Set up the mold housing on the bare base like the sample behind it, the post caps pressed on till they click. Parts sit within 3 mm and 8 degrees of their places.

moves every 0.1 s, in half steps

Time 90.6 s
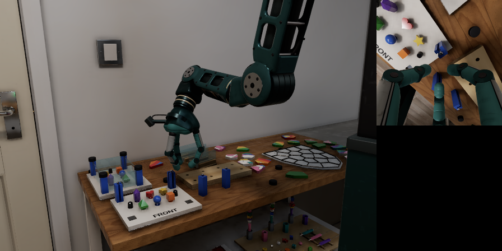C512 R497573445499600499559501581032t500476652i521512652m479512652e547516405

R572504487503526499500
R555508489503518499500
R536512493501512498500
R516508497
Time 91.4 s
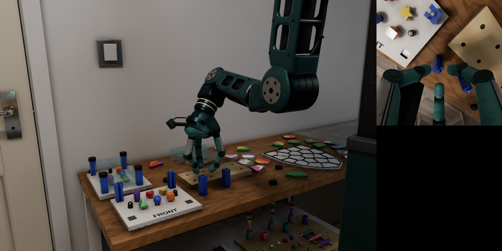C512 R511577442500600500572500569032t500476652i521512652m479512652e554517396

R500550500
R498530499
R500514500
R500504500
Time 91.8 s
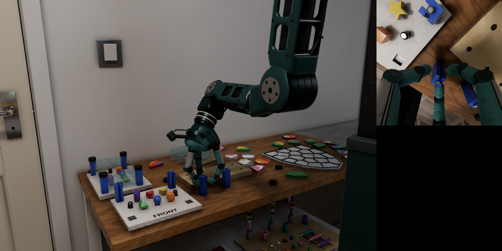C512 R511584442500600500572500569032t500476652i521512652m479512652e554517396

hold
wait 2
Rt500503500i498499500m502499500
Rt500505500i496498500m504498500
Rt500505500
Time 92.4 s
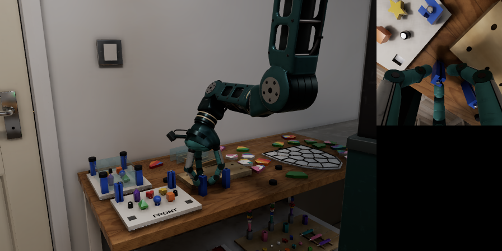C512 R511584442500600500572500569028t500478652i519511652m481511652e554517396

Rt500505500i496498500m504498500
Rt500505500i496498500m504498500
Rt500505500i496498500m504498500
Rt500501500i499500500m501500500
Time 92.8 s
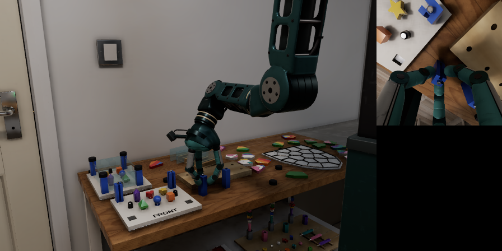C512 R511584442500600500572500569020t500483653i516509653m484509653e554517396

Rt500503498i495497497m505497497
Rt500506496i491495495m509495495
Rt500509496i489494494m511494494
Rt500507497
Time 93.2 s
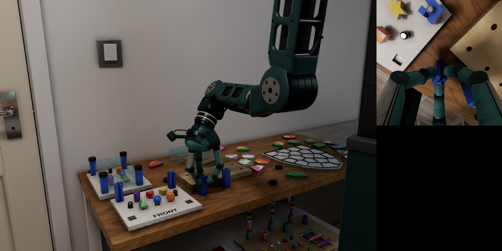C512 R511584442500600500572500569017t500485652i515509652m485509652e554517396

R500496500
R500492500
R500488500
R500484500
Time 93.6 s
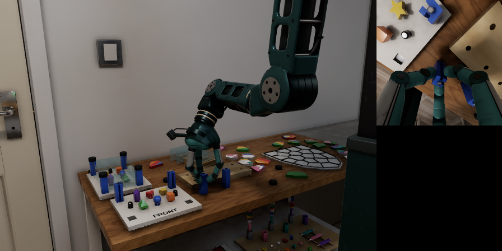C512 R511583442500600500572500569016t500485652i515509652m485509652e554517396

R497470497
R489456490500502500500
R469450474500506500500
R450454455500510500500
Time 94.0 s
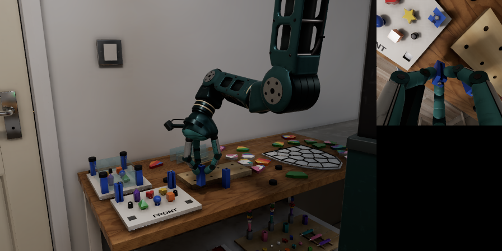C512 R510576441500600500573499568016t500485652i515509652m485509652e554517395

R431468438499512502500
R417484427499512502500
R411496422499512502500
R409500422500512500500
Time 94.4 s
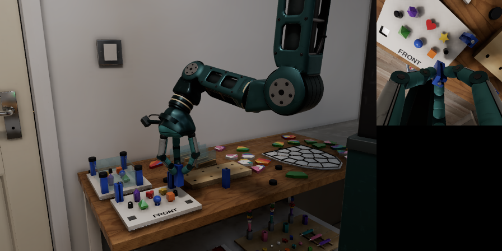C512 R493570426500600500579499561016t500485652i515509652m485509652e555517392

R409500422499512502500
R411502422499512502500
R418514431499512502500
R429526442499512502500
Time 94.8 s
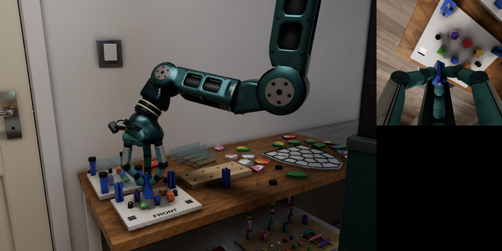C512 R477571412501600501583499555016t500485652i515509652m485509652e550517393

R454538463499508502500
R477540481499504502500
R493528495
Ri489495495m511495495
